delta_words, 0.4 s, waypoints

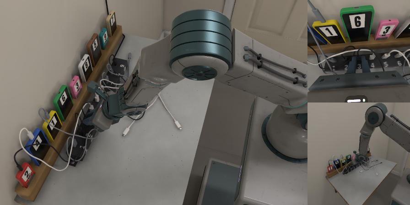R -207 834 538, -66 72 20, 29 0 96, 15. Base. Camera 891, 0 81 58, 100 1 0

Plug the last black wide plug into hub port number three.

R right 1 down 7 away 1 tipaway 0 close 15 B500500500
